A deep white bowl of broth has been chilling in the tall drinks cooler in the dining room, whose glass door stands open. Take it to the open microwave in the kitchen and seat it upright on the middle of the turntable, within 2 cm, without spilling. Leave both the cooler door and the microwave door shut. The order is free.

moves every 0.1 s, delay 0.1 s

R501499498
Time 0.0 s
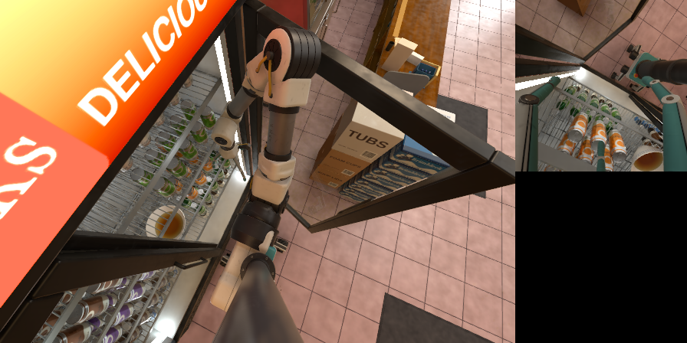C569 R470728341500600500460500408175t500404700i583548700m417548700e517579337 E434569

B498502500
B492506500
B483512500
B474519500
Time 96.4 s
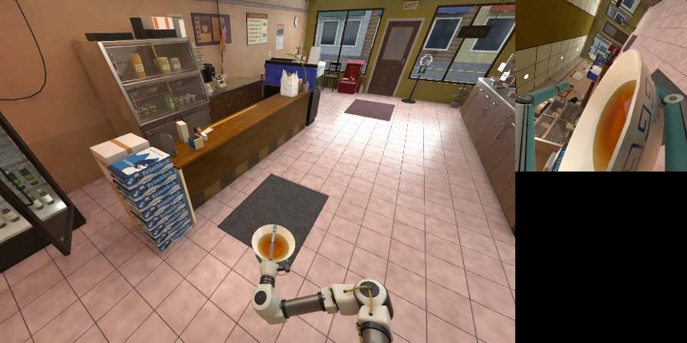C536 R518710393519506598499600495140t500424699i566538700m434538699e591684315 E500536

Ri494496501 B499494496
B500494497
B500494497
Ri495496501 B499495497
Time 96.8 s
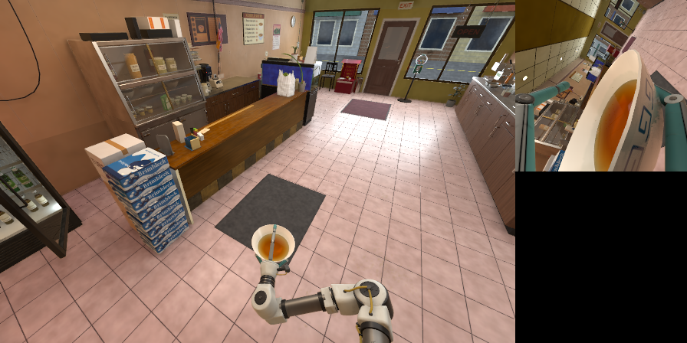C536 R519710393519506598499600495139t500424699i565538699m433539699e591684314 E500536

Rm506495501 B499496497
B500496497
Ri496496501m506495502 B500496498
Rm506495502 B499497498
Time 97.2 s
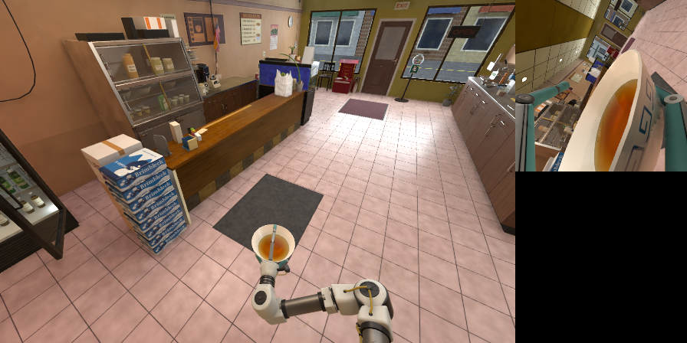C536 R519710393519506598499600495139t500424699i565538699m434538699e591684314 E500536

hold
B500499499
hold
B500499500
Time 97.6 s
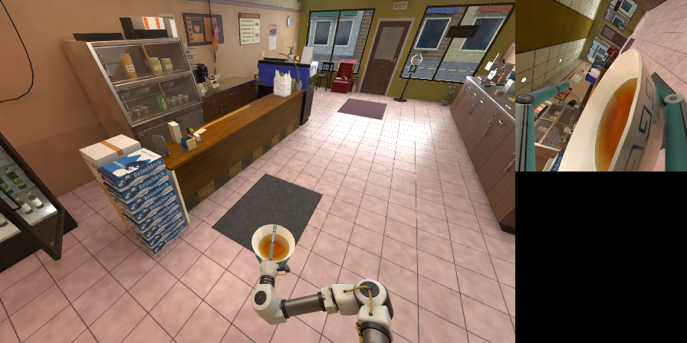C536 R518711393519506598499600495139t500424699i566538699m434538700e591684314 E500536

hold
hold
hold
hold
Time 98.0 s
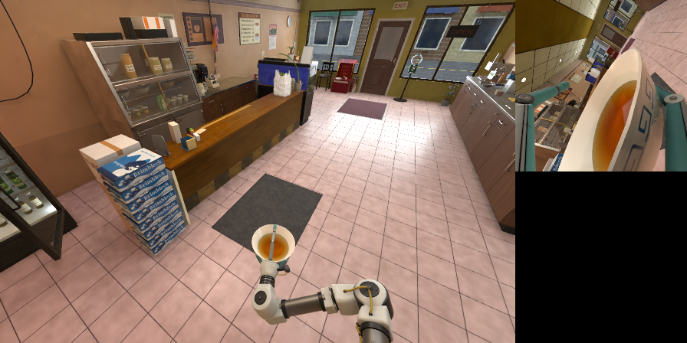C537 R519711393519506598499600495139t500424699i566538699m434538700e591684314 E500536

R499498498500500500500
B501499500
Ri496497501 B502498499
B502497498
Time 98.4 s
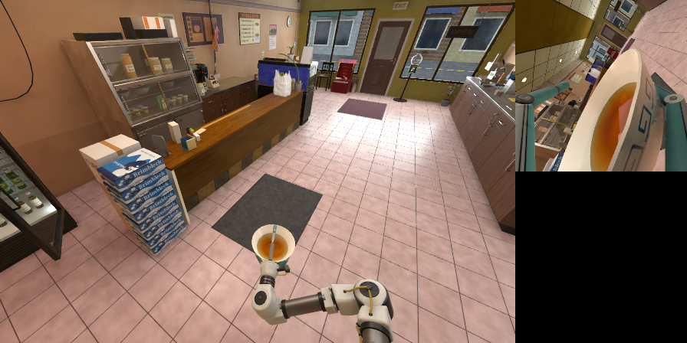C536 R519711393519505598499600495139t500424699i566538699m434538700e592684314 E500536

R500498499m506496501 B503497498
B505496498
Ri496497502 B506495497
B506493497
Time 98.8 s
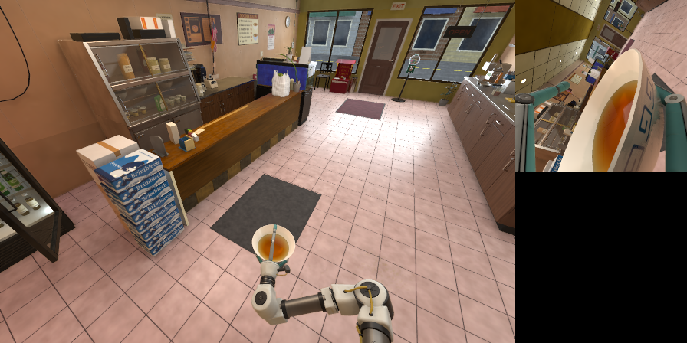C536 R519711393519505598499600495139t500424699i566538699m434538700e592684314 E500536

B507493497
Ri494496501 B507493496
B507493496
B507493496
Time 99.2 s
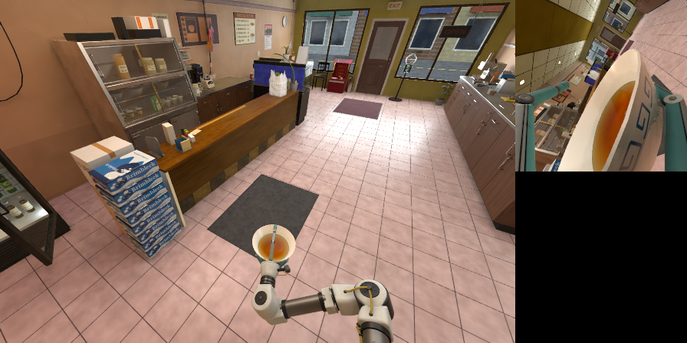C537 R519711393519505598499600495140t500424699i567539700m434538699e591684314 E500536

Ri494496501 B507493496
B507493496
B506493497
Ri495496501 B506494497
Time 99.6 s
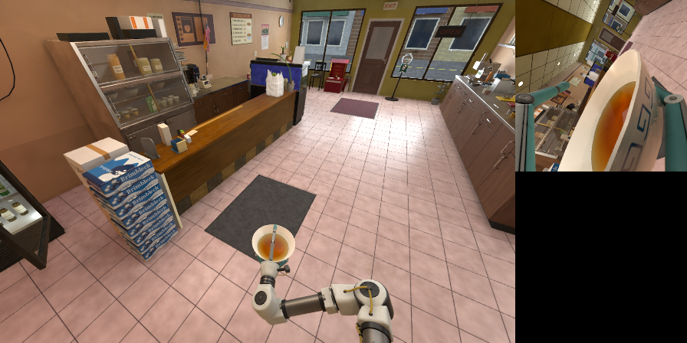C537 R519711393519505598499600495139t500424699i566538700m434538699e591684314 E500536

B505495497
B504496498
B503497499
hold
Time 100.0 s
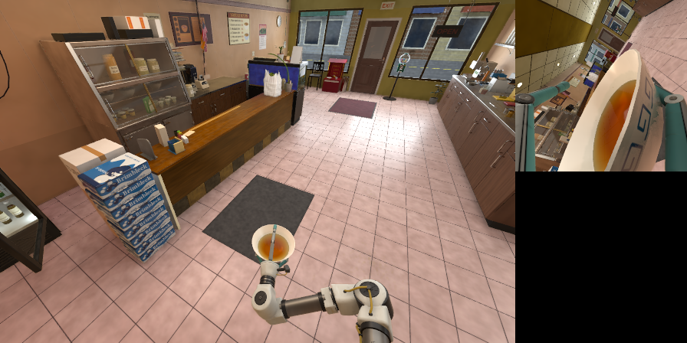C537 R518711393519505598499600495139t500424699i566538699m434538699e591684314 E500536

Ri494495501
B501499499
B502498499
Ri495496501 B502497498
